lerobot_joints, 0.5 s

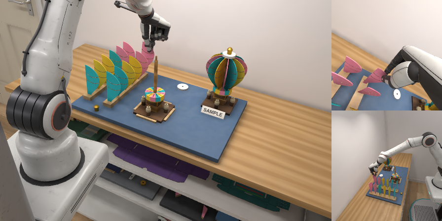R joints 2 31 88 -20 29 14, 791 -22 1040, 1 3 -100, 97 -23 0, 0, tips 21 59 176, 23 77 179, 9 62 94, -14 58 84, -30 57 76. Torso joints 589. Base. Camera -405 -441 1613, 78 21 -59, 30 -95 5
{"j1.pos": 2.0, "j2.pos": 30.7, "j3.pos": 88.1, "j4.pos": -20.0, "j5.pos": 29.0, "j6.pos": 14.5, "grip.pos": 0, "thumb_x.pos": 21.2, "thumb_y.pos": 58.5, "thumb_z.pos": 175.8, "index_x.pos": 23.1, "index_y.pos": 76.7, "index_z.pos": 178.6, "middle_x.pos": 9.2, "middle_y.pos": 61.5, "middle_z.pos": 94.0, "ring_x.pos": -13.7, "ring_y.pos": 57.6, "ring_z.pos": 83.8, "little_x.pos": -30.2, "little_y.pos": 57.5, "little_z.pos": 75.5, "t1.pos": 589.0, "forward.pos": 0.0, "left.pos": 0.0, "turn_left.pos": 0.0}

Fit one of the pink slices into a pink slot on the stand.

{"j1.pos": 1.9, "j2.pos": 30.3, "j3.pos": 87.2, "j4.pos": -20.5, "j5.pos": 30.7, "j6.pos": 14.4, "grip.pos": 0, "thumb_x.pos": 22.3, "thumb_y.pos": 66.5, "thumb_z.pos": 173.8, "index_x.pos": 25.1, "index_y.pos": 65.3, "index_z.pos": 174.6, "middle_x.pos": 9.2, "middle_y.pos": 63.9, "middle_z.pos": 88.7, "ring_x.pos": -14.7, "ring_y.pos": 59.9, "ring_z.pos": 80.5, "little_x.pos": -30.6, "little_y.pos": 59.5, "little_z.pos": 72.1, "t1.pos": 588.9, "forward.pos": -0.1, "left.pos": -0.2, "turn_left.pos": 0.0}
